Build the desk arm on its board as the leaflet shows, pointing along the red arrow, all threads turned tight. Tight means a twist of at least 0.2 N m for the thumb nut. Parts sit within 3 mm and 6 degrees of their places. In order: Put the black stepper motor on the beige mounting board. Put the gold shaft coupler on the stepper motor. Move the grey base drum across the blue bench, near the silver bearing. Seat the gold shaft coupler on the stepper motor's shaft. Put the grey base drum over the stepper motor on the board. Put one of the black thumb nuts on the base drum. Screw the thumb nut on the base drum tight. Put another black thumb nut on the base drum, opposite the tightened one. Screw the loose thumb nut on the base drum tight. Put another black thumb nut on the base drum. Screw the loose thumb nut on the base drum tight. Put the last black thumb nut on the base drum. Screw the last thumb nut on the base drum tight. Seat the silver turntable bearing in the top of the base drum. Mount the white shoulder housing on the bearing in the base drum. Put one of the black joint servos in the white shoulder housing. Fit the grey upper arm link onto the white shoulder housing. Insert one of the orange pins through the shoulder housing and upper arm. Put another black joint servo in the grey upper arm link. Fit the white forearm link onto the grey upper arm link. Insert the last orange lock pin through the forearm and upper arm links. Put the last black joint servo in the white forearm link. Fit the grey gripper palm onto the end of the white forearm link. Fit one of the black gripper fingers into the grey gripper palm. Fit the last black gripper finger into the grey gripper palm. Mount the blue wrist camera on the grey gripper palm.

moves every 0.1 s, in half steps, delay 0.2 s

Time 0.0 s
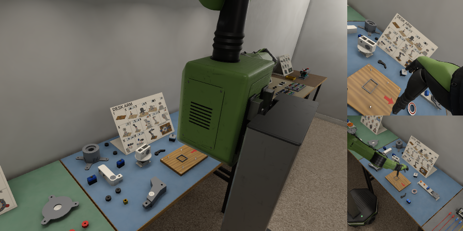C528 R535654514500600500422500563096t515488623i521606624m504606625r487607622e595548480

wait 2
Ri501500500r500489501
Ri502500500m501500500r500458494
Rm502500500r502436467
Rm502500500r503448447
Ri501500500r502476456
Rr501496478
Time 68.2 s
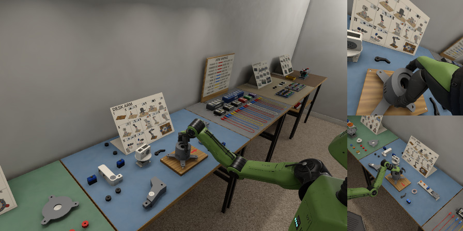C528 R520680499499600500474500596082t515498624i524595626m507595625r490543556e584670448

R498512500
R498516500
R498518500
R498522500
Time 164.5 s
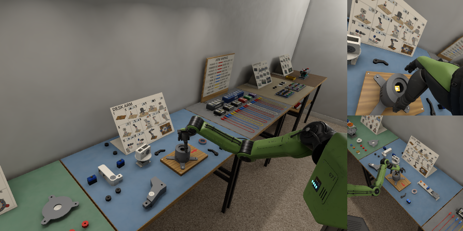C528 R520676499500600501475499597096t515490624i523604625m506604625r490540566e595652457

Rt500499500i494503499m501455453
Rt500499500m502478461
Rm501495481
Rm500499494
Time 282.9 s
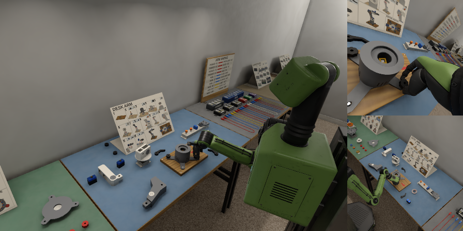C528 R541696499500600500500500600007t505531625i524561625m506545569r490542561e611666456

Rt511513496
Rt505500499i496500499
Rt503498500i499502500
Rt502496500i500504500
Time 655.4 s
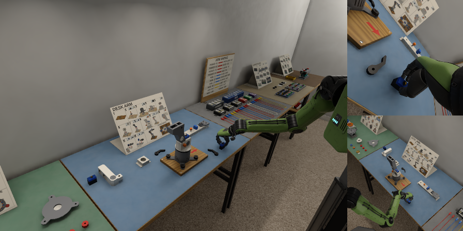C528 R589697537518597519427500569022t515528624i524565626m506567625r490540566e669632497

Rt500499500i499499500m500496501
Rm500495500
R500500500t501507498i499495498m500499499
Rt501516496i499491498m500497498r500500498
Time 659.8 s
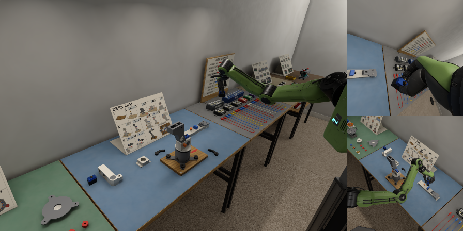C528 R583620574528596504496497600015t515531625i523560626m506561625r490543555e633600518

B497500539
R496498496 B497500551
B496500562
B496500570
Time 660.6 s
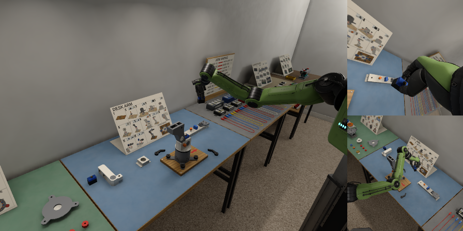C528 R541620542526596511469497595015t515531625i523560626m506561625r490543555e608600504

B495500577
B495500571
R500498500500500500500 B496500563
B496500553
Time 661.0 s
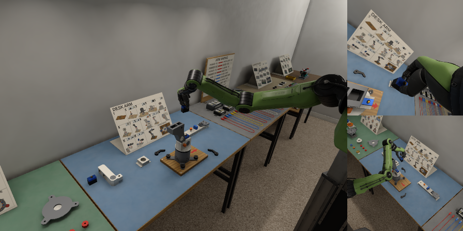C528 R516620508522596517448497586015t515531625i523560626m506561625r490543555e589600486

B497500541
B498500527
R500500502 B499500514
R500500504
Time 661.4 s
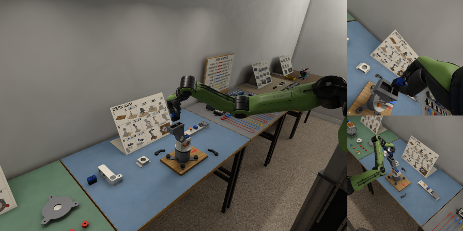C528 R504620485520596520437497577015t515531625i523560626m506561625r490543555e579600472

hold
hold
hold
hold
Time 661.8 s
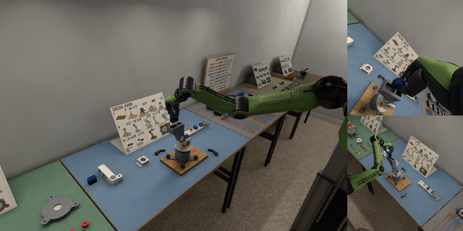C528 R503620483520596520436497577015t515531625i523560626m506561625r490543555e577600469

R500512498
R502524498
R502528498502500498500
R502522498
R500512500
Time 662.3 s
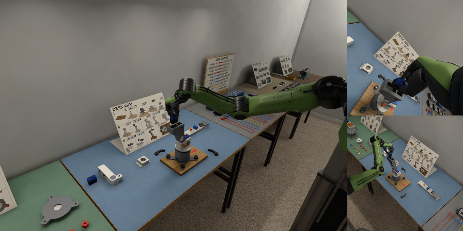C528 R503622483520596520436497577015t515531625i523560626m506561625r490543555e578601469

R500504500500500500500
hold
hold
R500498498
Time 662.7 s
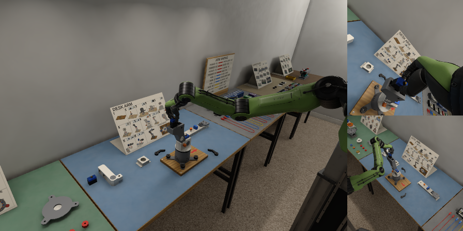C528 R503625483520596521436497576015t515531625i523560626m506561625r490543555e579602469

hold
hold
R500500498
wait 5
R500498500
hold
hold
R500500500
R500504500500498500500
R500506498
R500506498
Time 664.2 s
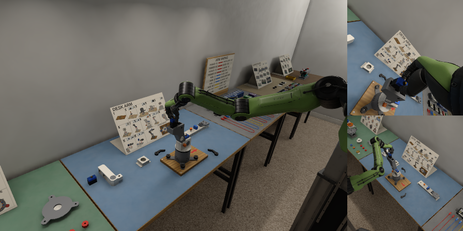C528 R503625483520596521436497576015t515531625i523560626m506561625r490543555e579602469

R500506498500500500500
R500506500
R500506500
R502506500
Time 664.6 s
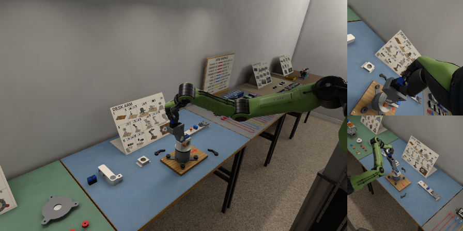C528 R503627482520596521435497576015t515531625i523560626m506561625r490543555e579603469

R502510500
R500512500
R500514500
R500512500
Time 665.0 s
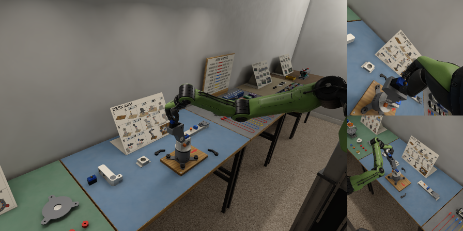C528 R503628482520596521435497576015t514531625i523560626m506561625r490543555e579603469

R502510500
R502510500
R502510500
R500510500
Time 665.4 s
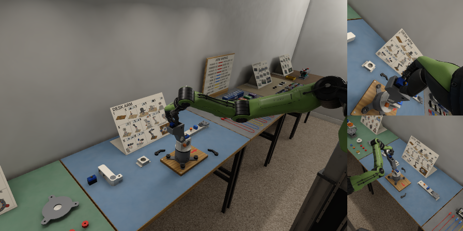C528 R503631483520596521435497576015t514531625i523560626m506562625r490543555e580604469

R500508500
R500504498
R502502500
hold
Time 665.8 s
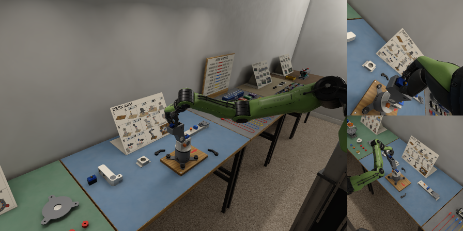C528 R503632483520596521435497576015t514531625i523560626m506562625r490543555e580605469

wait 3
R502504500500502500500
R502506500500502502500
R502508500500504502500
R502508502
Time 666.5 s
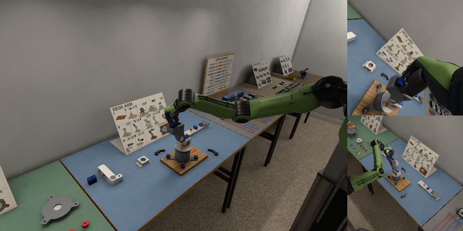C528 R503632482520596521435497576015t514531625i523560626m506562625r490543555e580605469

hold
hold
hold
hold
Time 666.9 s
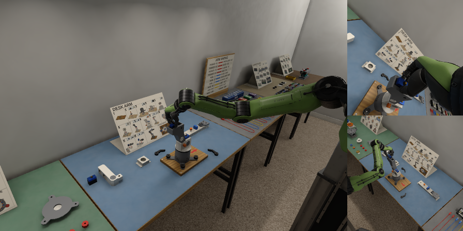C528 R503633482518596521436496577015t514531625i523560626m506562625r490543555e580605469

R500500500500500500500
hold
hold
hold
hold
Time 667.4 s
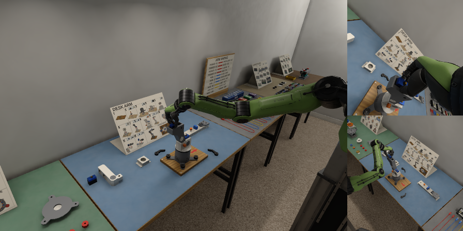C528 R503633482518596521436496577015t514531625i523560626m506562625r490543555e581605469

R500500500
Rt505521493
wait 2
Rt504517495i499489496m500494498
Rt501507498i500496498m500498499
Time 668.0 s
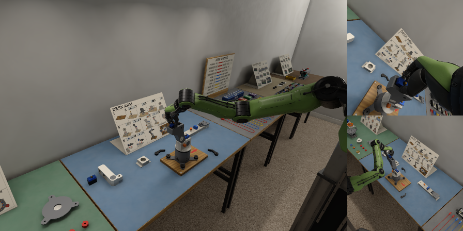C528 R503633483518596521436496577015t514531625i523560626m506562625r490543555e580605469

Rt500499500i500501500m500501500
Rt500498500i499502500m500502500
Rt500497500i499503500m500503500
Rt500496500i499504500m500504500
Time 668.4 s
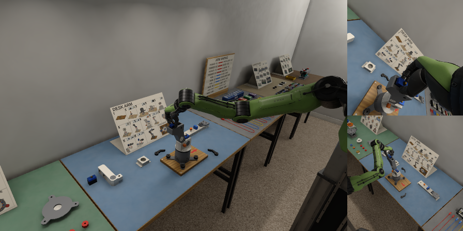C528 R503633482518596521436496577017t514529625i524561626m506563625r490543555e580605469

Rt500493500i500510500m500507500r500498504
Rt501495500i501508500m500505500r500499505
Rt501498500i501505500r500499507
Rr500499506
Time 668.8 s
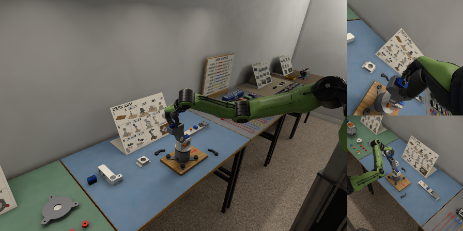C528 R503633483518596521436496577029t514524625i523568626m506569625r490542557e580605469

Rr500499505
Rr500499503
Rr500500502
hold
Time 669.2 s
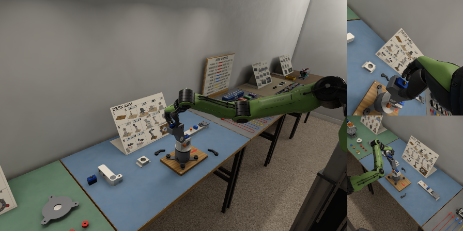C528 R503633482518596521436496577032t515523625i523571626m506570625r490540565e580605469

hold
R500486500t500494500i500506500m500507500
R498474500500498498500t500488500i500511500m500512500
R498464500
R498462500
R500456498
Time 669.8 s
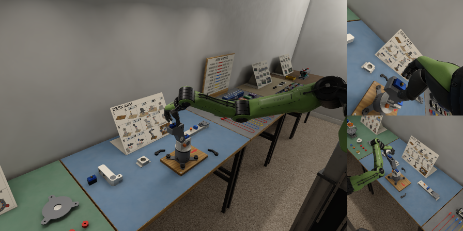C528 R503629483519596521436496577048t515516625i524578626m506579625r490540566e580604469

R500454498500500500500
R500466500
R500486500500500500500
hold
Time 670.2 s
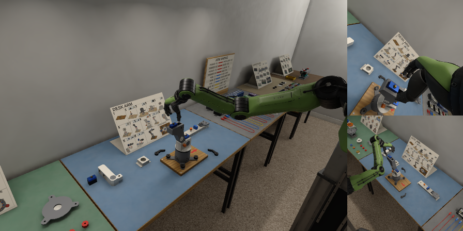C528 R503622482519596520435497576055t515512625i524582626m506582625r490540566e578601469

hold
hold
hold
B504500499
B511500497
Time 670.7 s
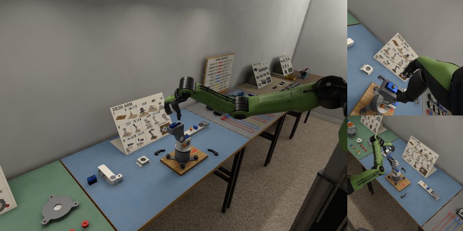C528 R503620482519596520435497576055t515512625i524582626m506582625r490540566e577600469

B519500494
B527500491
B535500489
B543499487
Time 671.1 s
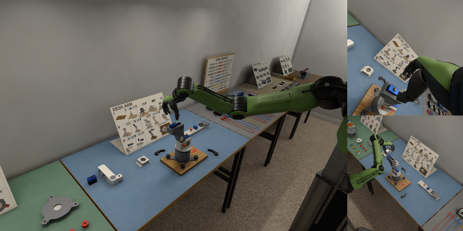C528 R499620482519596520436497577055t515512625i524582626m506582625r490540566e575600468

B549499485
B555499484
B560499483
B565499481
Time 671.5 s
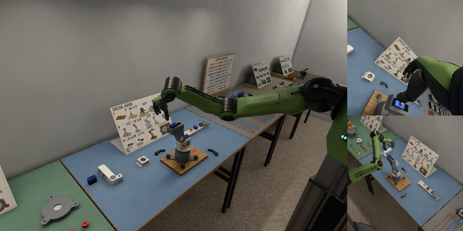C528 R487620480519596519439497579055t515512625i524582626m506582625r490540566e563600464

B569499480
R500500502 B572499479
B575498477
B575498478
